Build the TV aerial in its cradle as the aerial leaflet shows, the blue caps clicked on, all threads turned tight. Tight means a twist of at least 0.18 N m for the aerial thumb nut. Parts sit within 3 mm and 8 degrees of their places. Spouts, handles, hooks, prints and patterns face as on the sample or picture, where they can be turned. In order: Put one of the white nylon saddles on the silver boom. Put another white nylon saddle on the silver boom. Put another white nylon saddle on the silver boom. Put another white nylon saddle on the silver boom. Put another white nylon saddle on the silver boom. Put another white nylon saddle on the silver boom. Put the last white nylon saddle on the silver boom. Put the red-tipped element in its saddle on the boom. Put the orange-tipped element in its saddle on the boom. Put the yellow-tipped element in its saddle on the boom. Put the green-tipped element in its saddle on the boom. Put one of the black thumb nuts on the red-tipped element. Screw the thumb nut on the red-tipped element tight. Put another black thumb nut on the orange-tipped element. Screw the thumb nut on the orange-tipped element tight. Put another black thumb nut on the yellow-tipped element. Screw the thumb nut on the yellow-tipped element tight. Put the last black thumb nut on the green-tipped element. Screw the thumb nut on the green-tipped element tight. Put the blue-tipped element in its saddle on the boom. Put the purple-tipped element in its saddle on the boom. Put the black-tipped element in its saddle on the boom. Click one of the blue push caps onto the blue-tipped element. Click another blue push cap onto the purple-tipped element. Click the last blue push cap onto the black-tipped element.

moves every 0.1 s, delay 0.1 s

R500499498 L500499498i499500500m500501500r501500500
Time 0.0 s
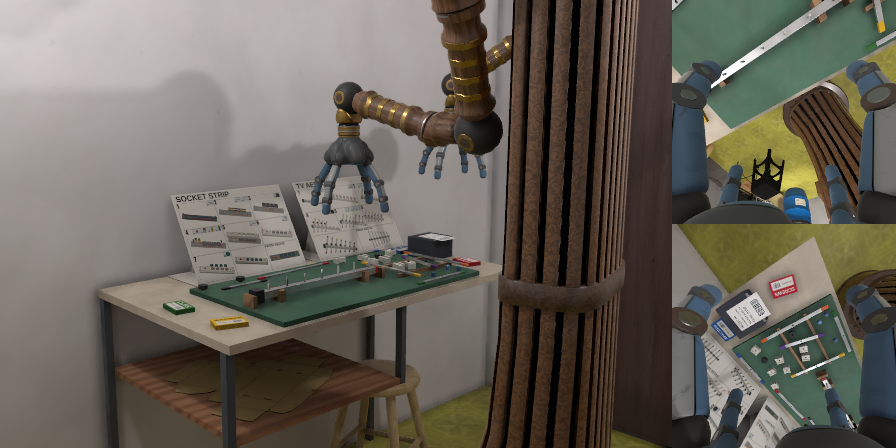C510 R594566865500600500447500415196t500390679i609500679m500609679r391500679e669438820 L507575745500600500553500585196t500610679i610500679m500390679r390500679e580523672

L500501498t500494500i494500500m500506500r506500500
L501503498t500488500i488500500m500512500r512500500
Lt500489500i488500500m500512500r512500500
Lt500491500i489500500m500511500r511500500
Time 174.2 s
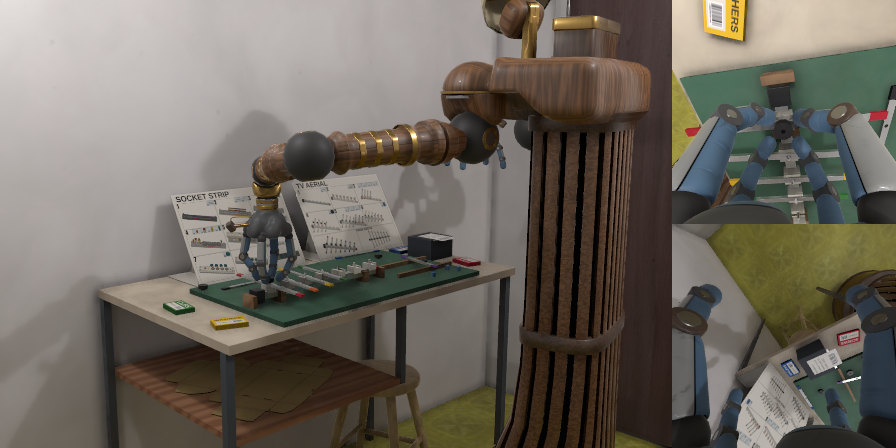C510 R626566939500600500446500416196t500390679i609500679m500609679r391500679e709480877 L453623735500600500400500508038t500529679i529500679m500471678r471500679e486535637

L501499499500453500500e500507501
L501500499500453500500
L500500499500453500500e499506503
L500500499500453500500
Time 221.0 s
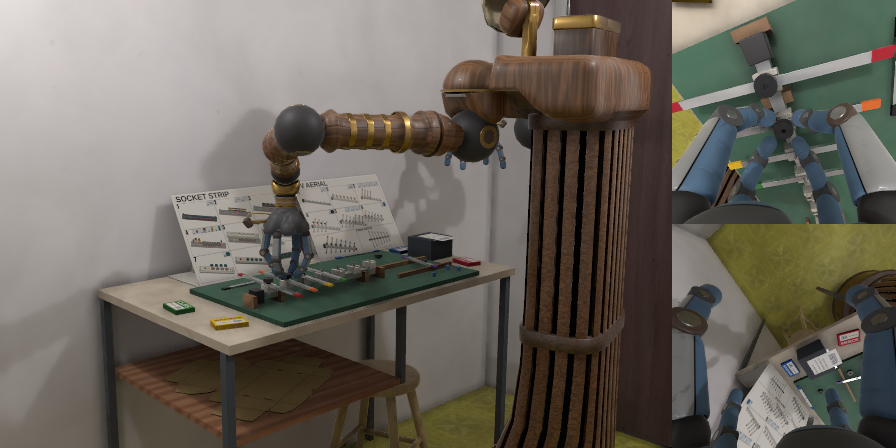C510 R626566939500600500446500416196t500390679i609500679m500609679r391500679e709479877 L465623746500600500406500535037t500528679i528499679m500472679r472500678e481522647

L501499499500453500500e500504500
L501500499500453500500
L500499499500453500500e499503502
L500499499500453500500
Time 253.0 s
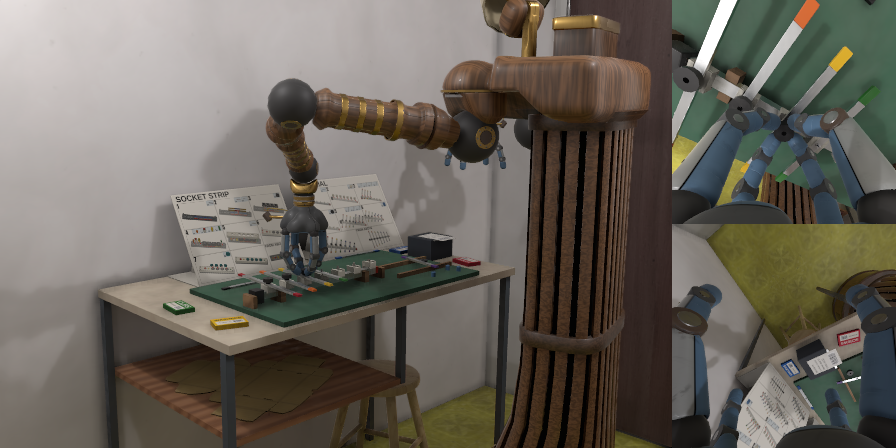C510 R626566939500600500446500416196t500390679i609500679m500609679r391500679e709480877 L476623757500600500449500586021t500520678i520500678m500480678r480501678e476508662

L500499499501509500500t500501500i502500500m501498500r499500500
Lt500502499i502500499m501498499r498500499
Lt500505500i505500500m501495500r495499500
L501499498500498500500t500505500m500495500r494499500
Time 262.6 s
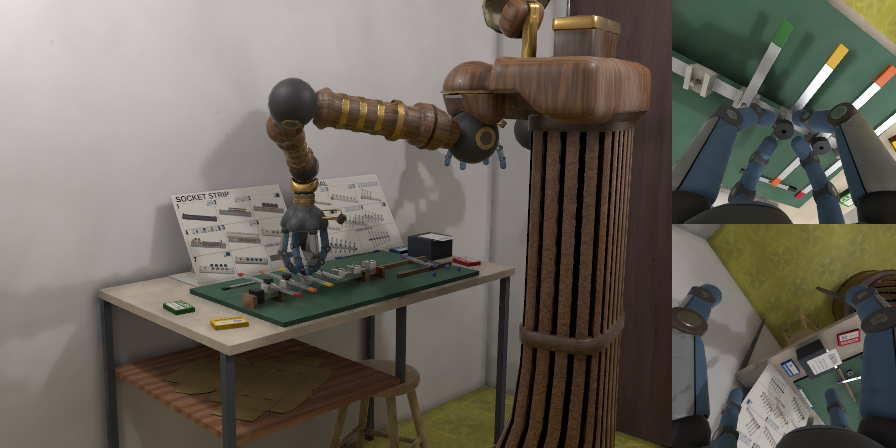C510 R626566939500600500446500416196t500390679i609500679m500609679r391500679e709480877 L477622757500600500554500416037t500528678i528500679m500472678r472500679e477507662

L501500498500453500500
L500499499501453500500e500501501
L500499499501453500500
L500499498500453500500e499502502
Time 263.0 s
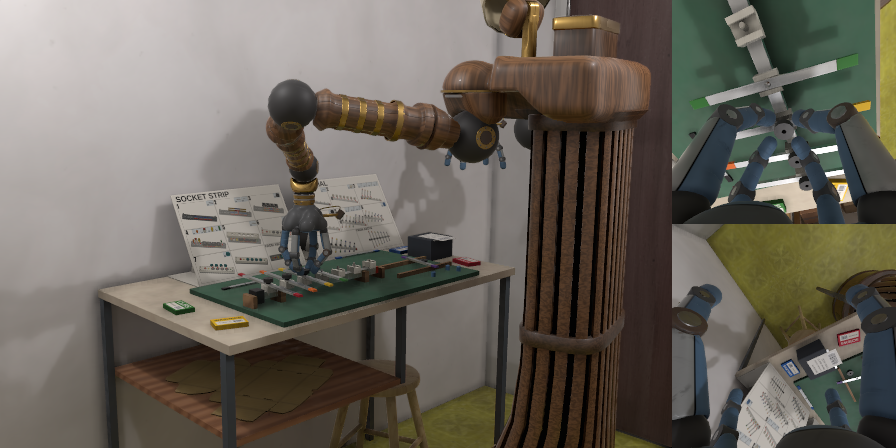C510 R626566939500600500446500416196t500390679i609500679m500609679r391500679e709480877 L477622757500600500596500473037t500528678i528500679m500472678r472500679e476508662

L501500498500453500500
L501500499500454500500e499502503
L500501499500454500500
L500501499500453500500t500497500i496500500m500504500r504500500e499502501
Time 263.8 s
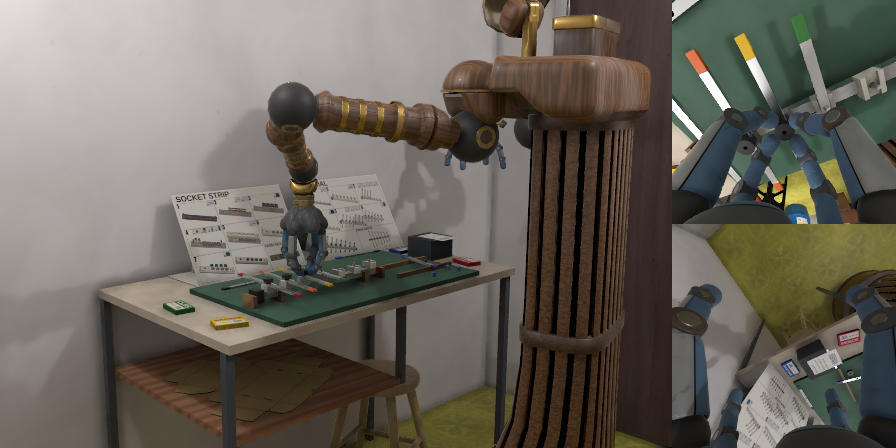C510 R626566939500600500446500416196t500390679i609500679m500609679r391500679e709479877 L477623756500600500543500590023t500521679i522500679m500479679r478500679e476509661

L500501499500545500500t500493494i487501491m501513491r513500491
L500500498500548500500t500488492i481501488m501520488r519500488e500498502
L501499498500547500500m501518490
L501498499500547500500t500489494i483501490r517499490e499499504
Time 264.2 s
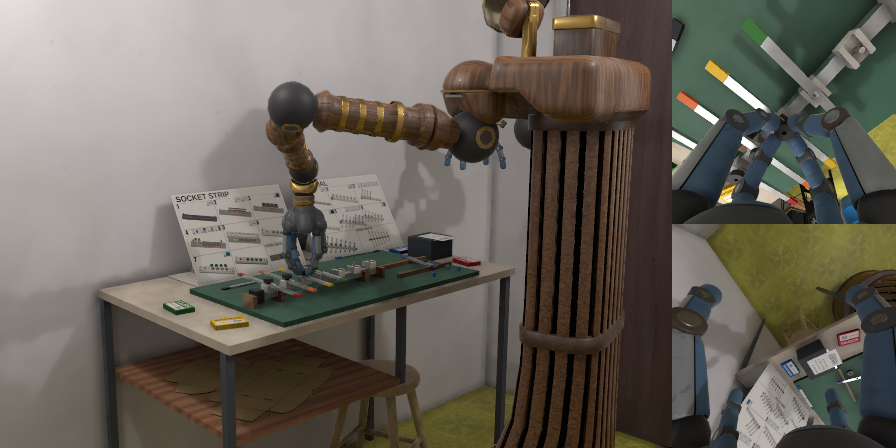C510 R626566939500600500446500416196t500390679i609500679m500609679r391500679e709480877 L477623756500600500585500553021t500520677i520499678m499480677r480500678e476509661

L500498499500547500500
L500499499500547500500e499499503
L501499499500547500500
L501498499500547500500e500498502
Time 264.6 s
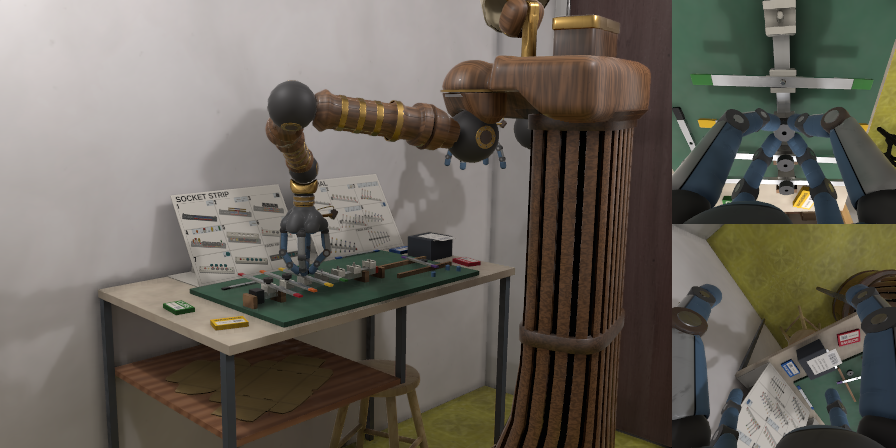C510 R626566939500600500446500416196t500390679i609500679m500609679r391500679e709479877 L477623756500600500599500484020t500520677i520499677m499480677r480500678e476509662

L500498499500547500500
L500498499500547500500e500497501
L500498498500547500500
L500498498500547500500i483502491m502517491e499500503
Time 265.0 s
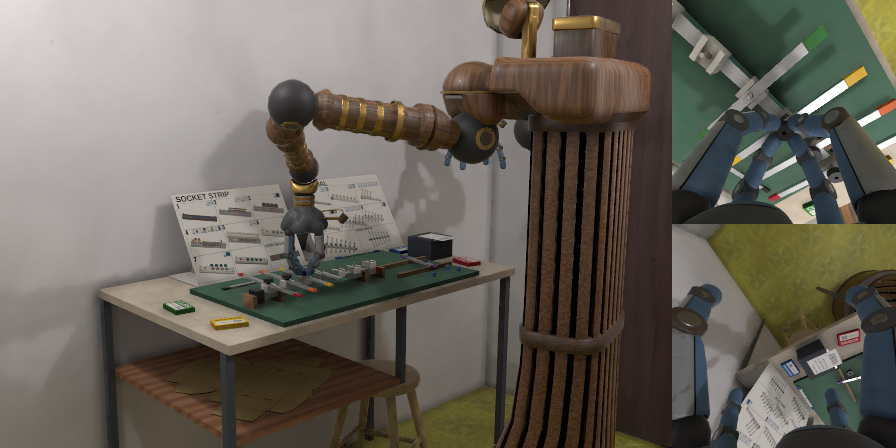C510 R626566939500600500446500416196t500390679i609500679m500609679r391500679e709480877 L477623757500600500564500423020t500520677i520499677m499480677r480500678e476508662

L500499499500547500500
L500499499500547500500e499499503
L501498498500547500500
L501498498500547500500e500498502
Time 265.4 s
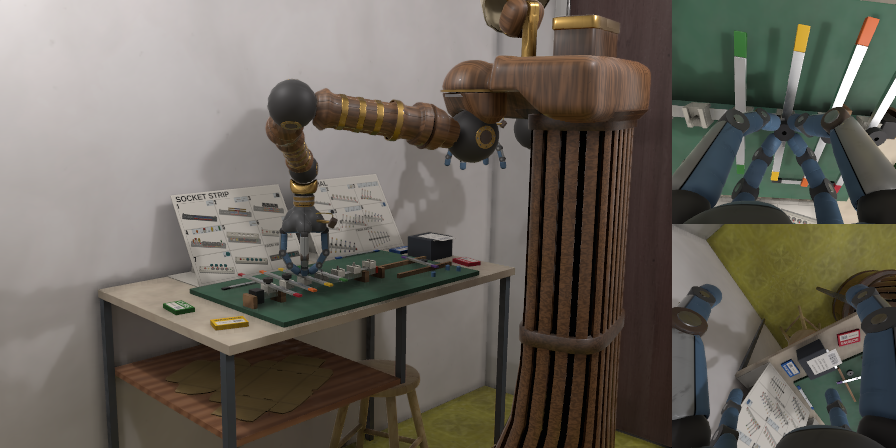C510 R626566939500600500446500416196t500390679i609500679m500609679r391500679e709479877 L477623757500600500497500400021t500520677i520500678m500480678r480500677e476508662

L500499499500547500500
L500499499500547500500e499500503
L500498499500547500500
L500499499500547501500e500497502
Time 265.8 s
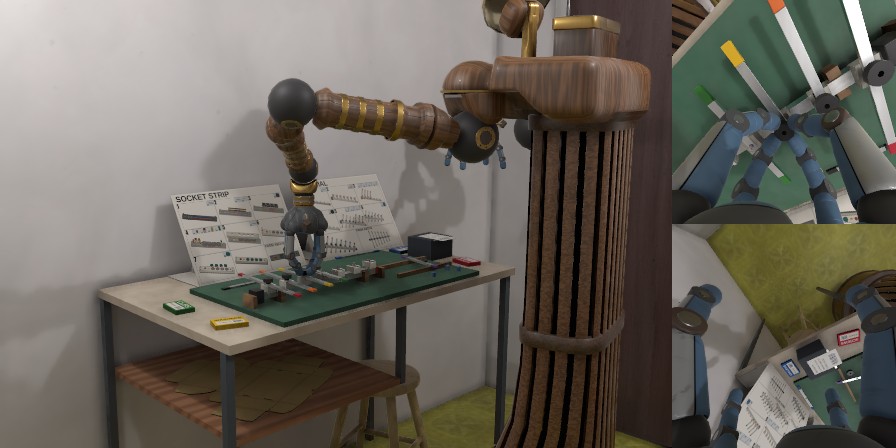C510 R626566939500600500446500416196t500390679i609500679m500609679r391500679e709479877 L477624757500600500438500421020t500520677i520500678m500480678r480500677e476507662

L501499498501547501500
L501498498500547500500e500499501
L500499499500547500500
L500499499500547500500e499499502
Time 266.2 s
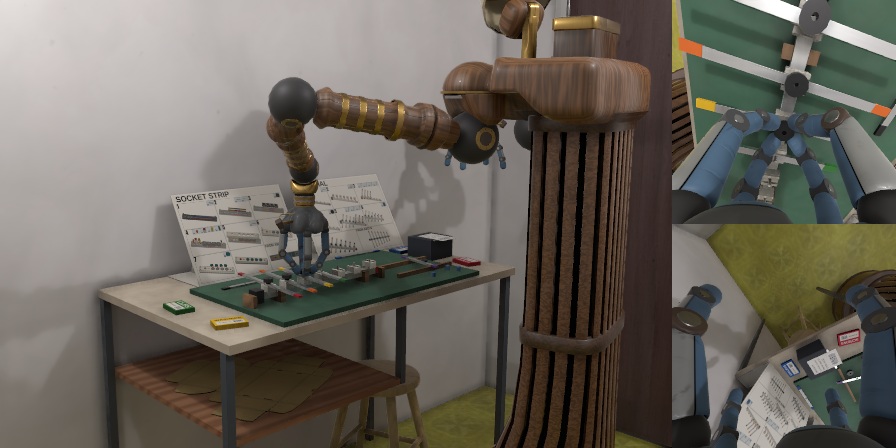C510 R626566939500600500446500416196t500390679i609500679m500609679r391500679e709480877 L477623756500600500400500491021t500520677i520500678m500480678r480500677e476507662

L500498499500547500500i483503490
L500499499500547500500e499500502
L501499498500547500500
L501498499500547500500t500492496i488501493m501512494r512499494e500498501
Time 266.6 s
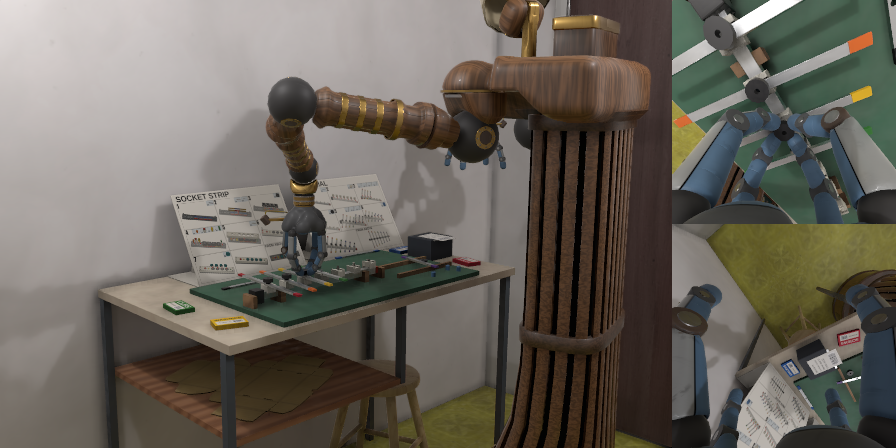C510 R626566939500600500446500416196t500390679i609500679m500609679r391500679e709479877 L477624756500600500419500559020t500520677i520500678m500480678r480500677e476507663

L501498499501547500500t500498498i496500498m500503498r503500498
L500498499500546500500t500501500i501500500m500499500r499500500e500498501
L500498498500531500500t500501500i501500500m500499500r499500500
Lt500501500i502500500m500498500r499500500
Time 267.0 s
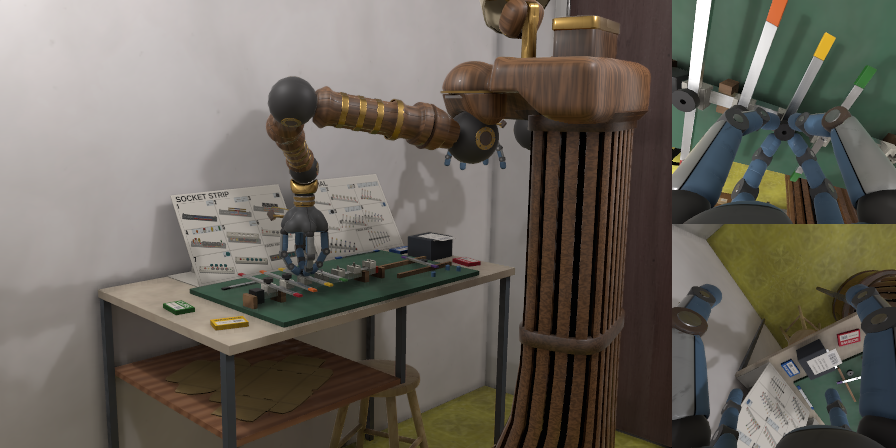C510 R626566939500600500446500416196t500390679i609500679m500609679r391500679e709480877 L477623756500600500470500595022t500521678i521500678m500480678r479500678e476506663

Lt500502500i502500500m500498500r498500500
L500499499500500500500t500505500i505500500m500495500r495500500
Lt500505500i505500500m501495500
Lt500503501m501495501r496500501
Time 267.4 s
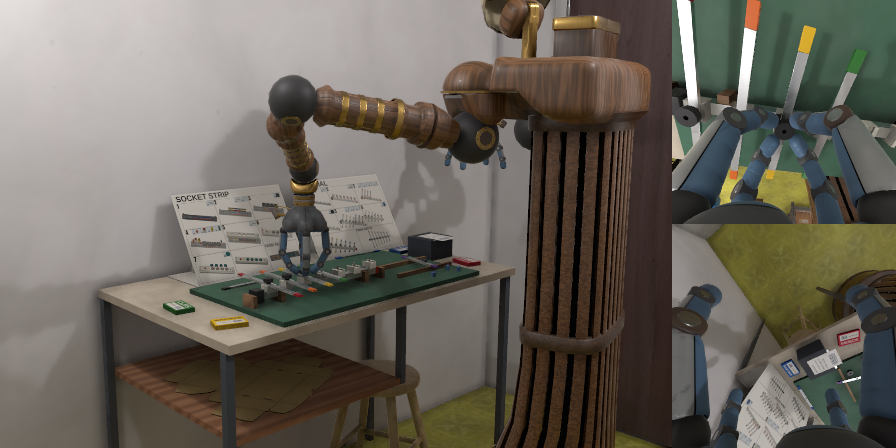C510 R626566939500600500446500416196t500390679i609500679m500609679r391500679e709480877 L477623756500600500488500599027t500524678i523500678m499477678r477500678e477506663

L501500499500485500500t500502501i503500501
L501499498501466500500r498500501e500500501
L500498498501456500500
L500498499500453500500e499501501
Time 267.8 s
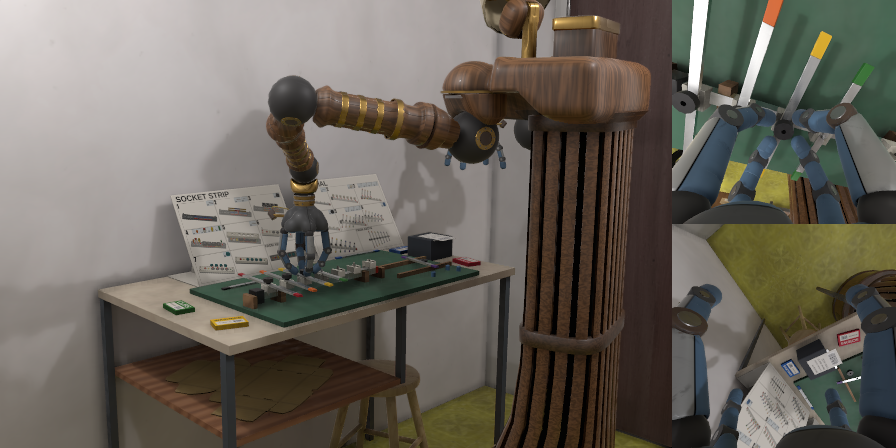C510 R626566939500600500446500416196t500390679i609500679m500609679r391500679e709480877 L477623757500600500464500593037t500529679i528500679m500472679r472500679e477506663

L500500499500453500500
L500500499500453500500e499501502
L501500498500453500500
L501499499500453500500e500498502
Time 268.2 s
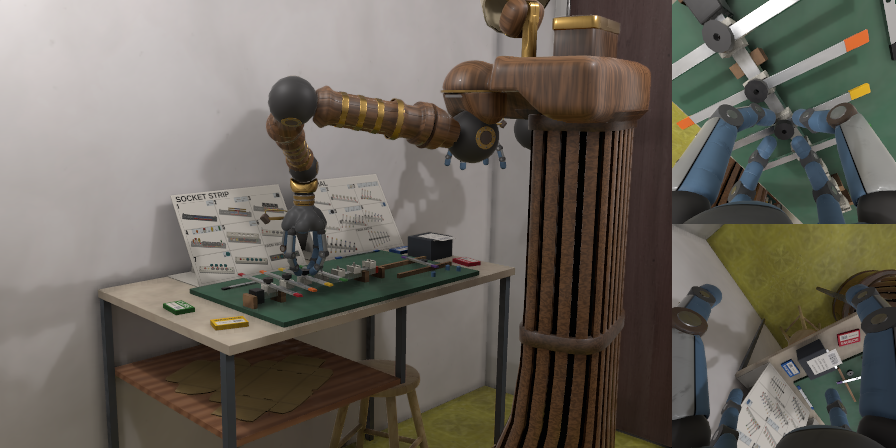C510 R626566939500600500446500416196t500390679i609500679m500609679r391500679e709480877 L477623757500600500416500554037t500529679i528500679m500472679r472500679e477506663

L500499499500453500500
L500499499500454500500e499501501
L500500498500454500500
L500500498500453500500e499501501
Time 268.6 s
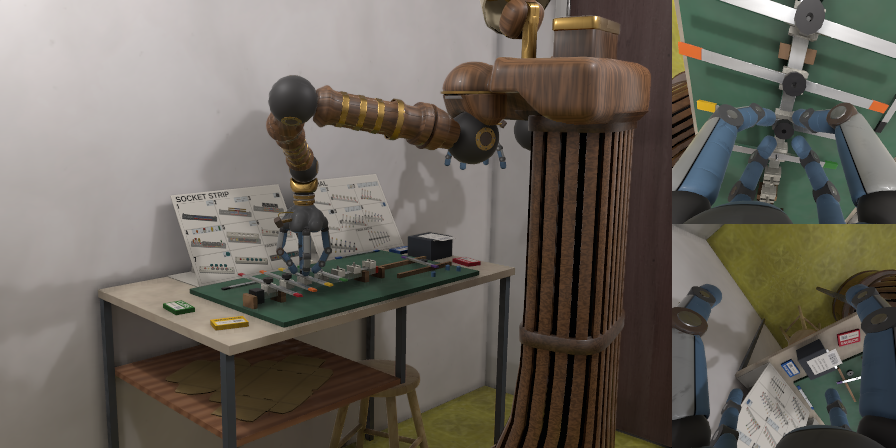C510 R626566939500600500446500416196t500390679i609500679m500609679r391500679e709480877 L477623757500600500403500476037t500529679i528500679m500472679r472500679e477506663

L501500499500453500500
L501499499500453500500e499501502
L500499499500453500500
L500499499500453500500e500499501
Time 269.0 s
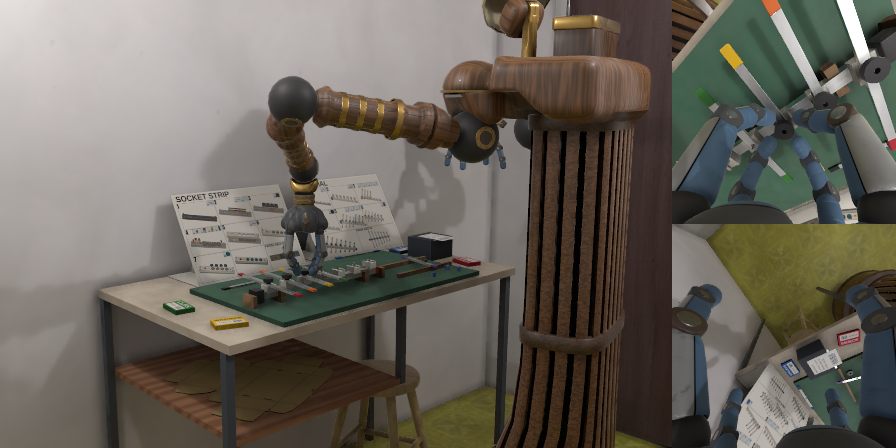C510 R626566939500600500446500416196t500390679i609500679m500609679r391500679e709479877 L477623756500600500443500418037t500529679i528500679m500472679r472500679e476506663

L500500498501453500500
L501500498500454500500e499502501
L501499499500454500500
L500500499500453500500e499500502
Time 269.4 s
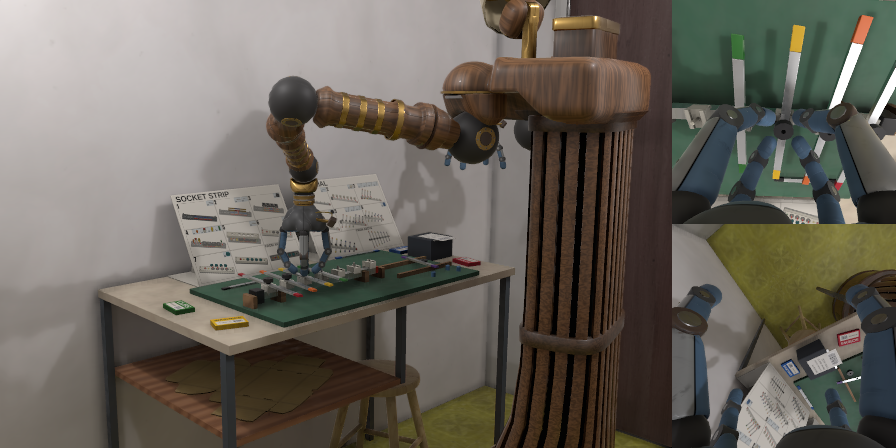C510 R626566939500600500446500416196t500390679i609500679m500609679r391500679e709480877 L477623756500600500511500401037t500529679i528500679m500472679r472500679e477506662

L500500499500453500500
L500499499500453500500e500500500
L500500498501453500500
L500501498501453500500e500501500
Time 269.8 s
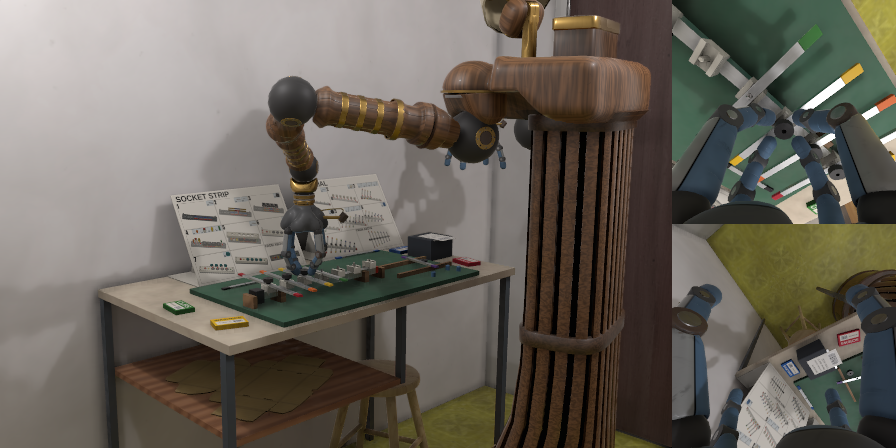C510 R626566939500600500446500416196t500390679i609500679m500609679r391500679e709480877 L477623757500600500574500433037t500529679i528500679m500472679r472500679e476506663

L501501499500453500500t500494500i494500500m500506500r506500500
L501501499500453500500t500489500i488500500m500511500r512500500
L500500499500469500500t500488500i487500500m500513500r513500500e499502501
L500500498500506500500t500497498i494500497m500506497r506500497
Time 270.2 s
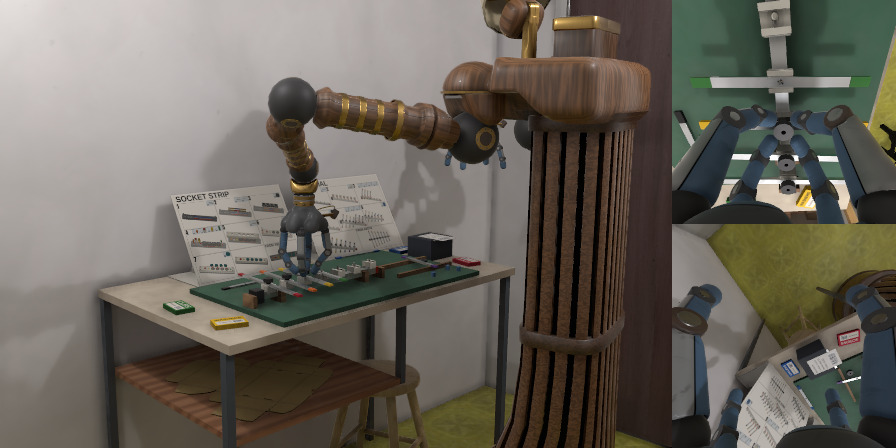C510 R626566939500600500446500416196t500390679i609500679m500609679r391500679e709480877 L477623757500600500599500490032t500526679i526500679m500474679r474500679e476508662

L500500498500535500500t500493495i489500493m499512493r511500493e499500502
L500501498500546500500t500488492i481500488m500519488r518499488
L500500499500548500500t500486492i480500488m500520488r520499488e499500502
L501499499500547500500t500487493r519499489
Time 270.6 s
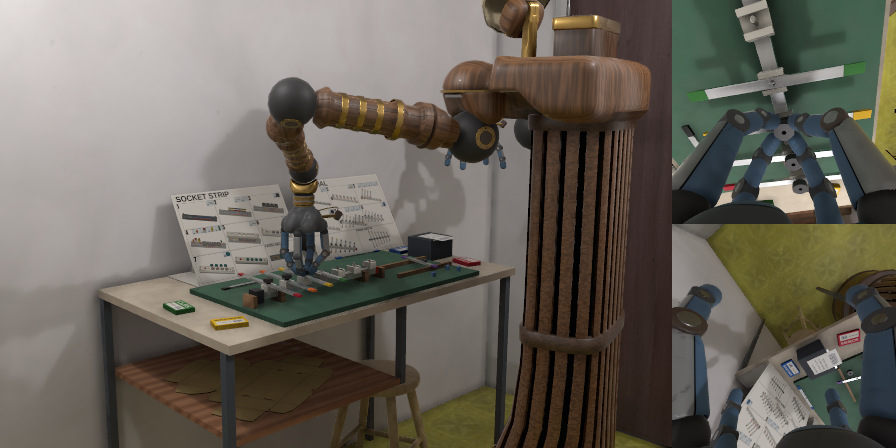C510 R626566939500600500446500416196t500390679i609500679m500609679r391500679e709479877 L477624756500600500594500465021t500521678i521500679m500480679r480501679e476507662

L501499499500547500500m500519489e500497502
L501498499500547500500
L501498499500547500500e499501501
L500499499500547500500e499499501
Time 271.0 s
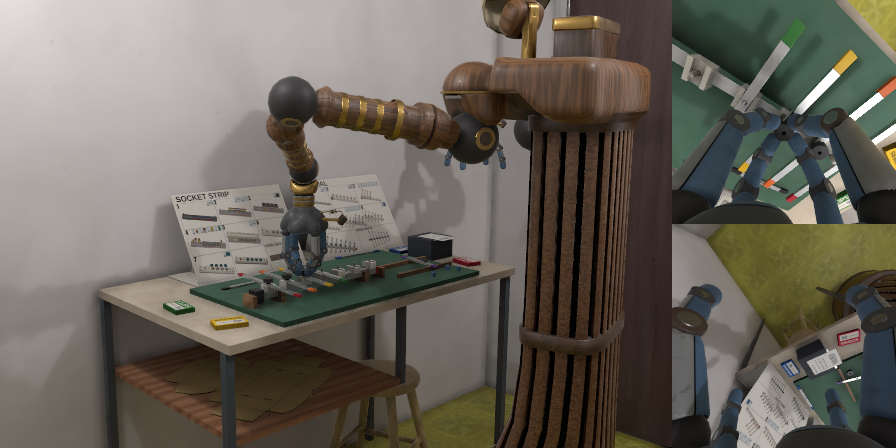C510 R626566939500600500446500416196t500390679i609500679m500609679r391500679e709480877 L477624756500600500547500412021t500520678i520500678m500480678r480501678e476507663

L500499498500547500500
L500498498500547500500e500499502
L500499499500547500500
L500499499500547500500e499500503
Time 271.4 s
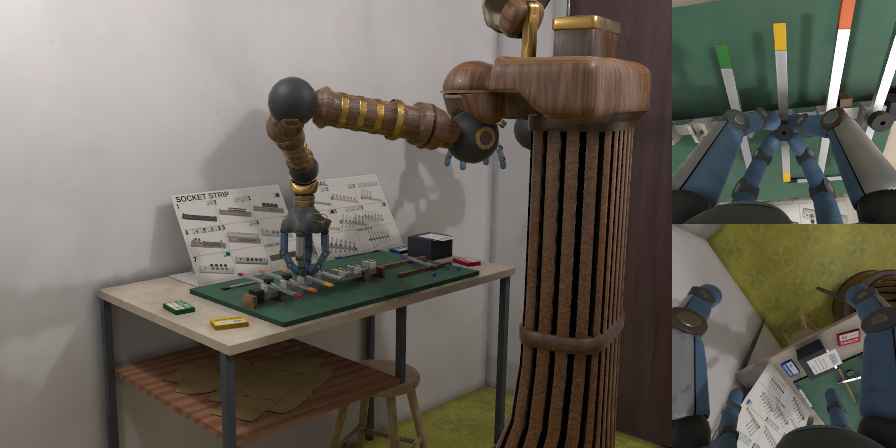C510 R626566939500600500446500416196t500390679i609500679m500609679r391500679e709480877 L477624756500600500476500403021t500520678i520500678m500480678r480501678e476507663

L501498499500547500500
L501499499500547500500e499500502
L501499499500547500500
L500498499500547500500e500498502
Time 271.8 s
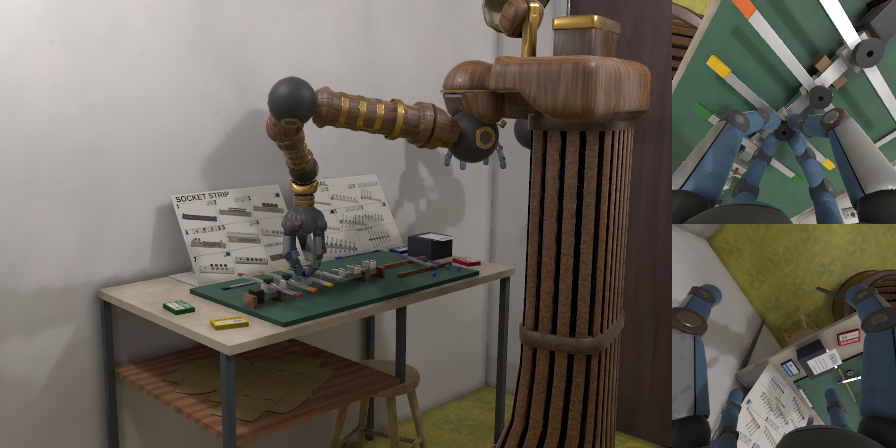C510 R626566939500600500446500416196t500390679i609500679m500609679r391500679e709479877 L477624756500600500418500443021t500520678i520500678m500480678r480501678e476507663

L500498498501547500500
L500499498500547500500e500498501
L500499499500547500500
L500499499500547500500e499499502
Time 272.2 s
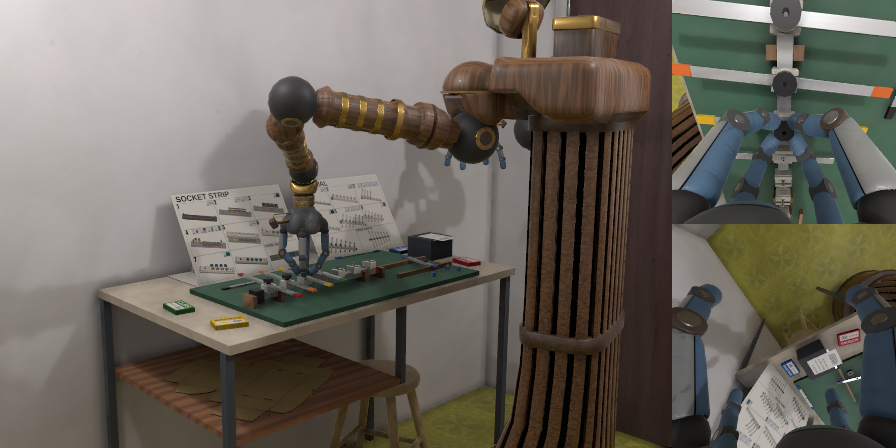C510 R626566939500600500446500416196t500390679i609500679m500609679r391500679e709480877 L477624756500600500401500511021t500520678i520500678m500480678r480501678e476506663

L501499499500547500500
L501499499500547500500t500492496i488500494m500512494r511500494e499500501
L500498499501547500500t500499499i498500499m500502499r502500499
L500498499501544500500t500501500i501500500m500499500r499500500e500500501
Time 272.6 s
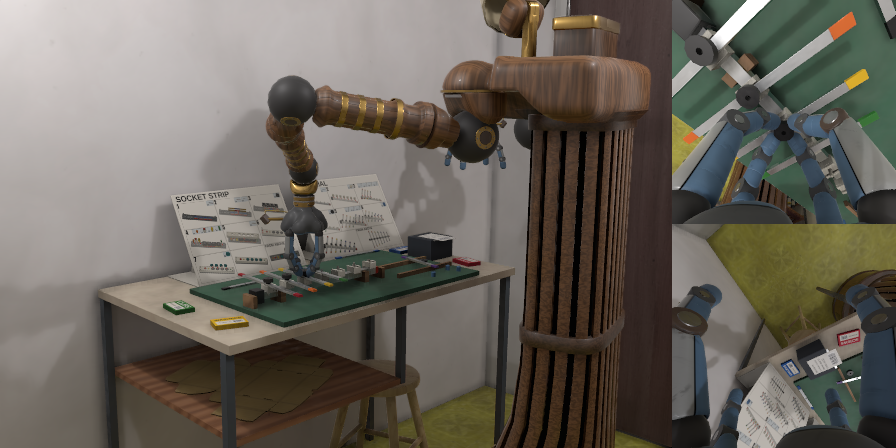C510 R626566939500600500446500416196t500390679i609500679m500609679r391500679e709479877 L477624756500600500433500574021t500520678i520500679m501480679r480501678e476506663

L501498498500527500500t500501500i501500500m500499500r499500500
L501499498500509500500t500502499i501500499m500499499r499500499
L500499499t500502499i502500499m500498499r498500499
Lt500506500i506500500m500493500r493499500
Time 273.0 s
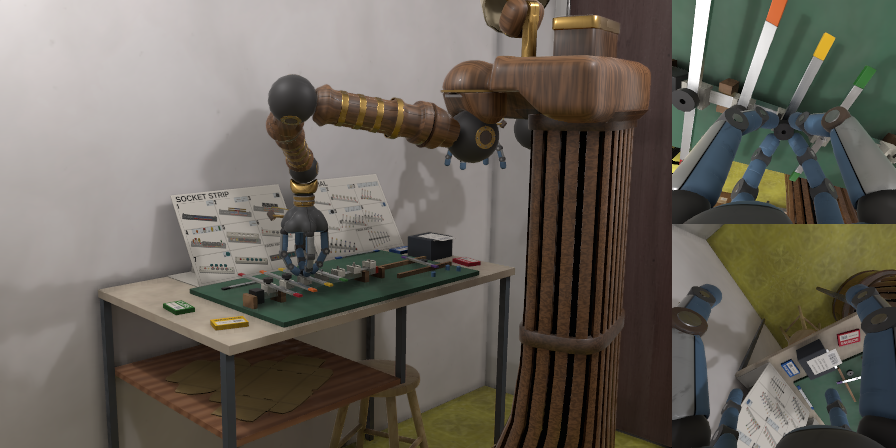C510 R626566939500600500446500416196t500390679i609500679m500609679r391500679e709479877 L477623756500600500470500595026t500523678i523500679m500478679r478501679e476506663

Li506500500m500494500
hold
L500499498500489500500i502500500
L500499498500470500500e500500501
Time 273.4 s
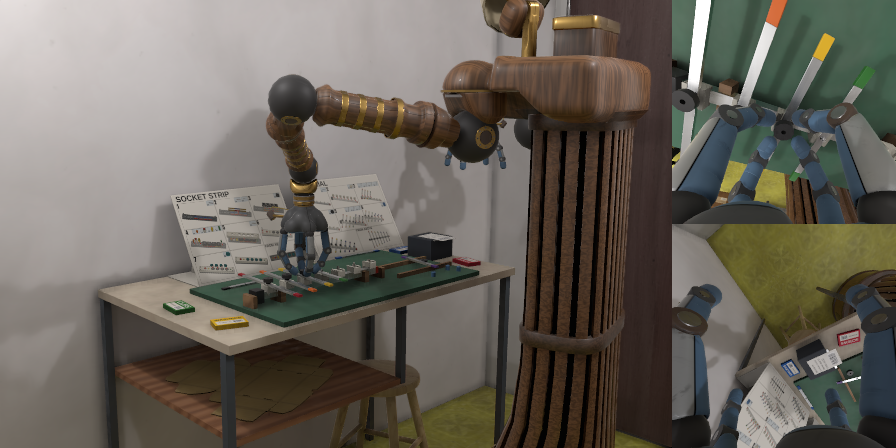C510 R626566939500600500446500416196t500390679i609500679m500609679r391500679e709479877 L477623757500600500469500595037t500528678i528500679m500472679r472500679e476506663

L501499499500458501500
L501499499500454501500e499501502
L500499499501453500500e500499500
L500499498501453500500
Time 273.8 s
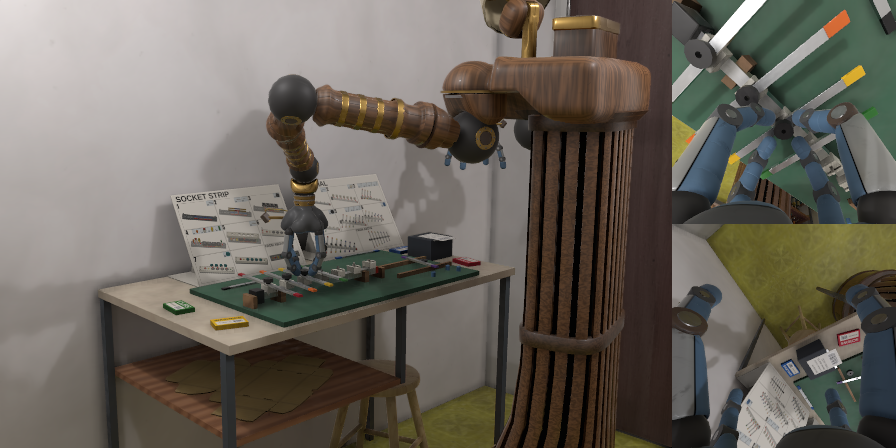C510 R626566939500600500446500416196t500390679i609500679m500609679r391500679e709480877 L477623757500600500423500564038t500529678i529500679m500471679r471500679e476506663

L501499498500453500500e499502502
L500499499500453500500e499500503
L500500499500453500500
L501500499500453500500e499502502
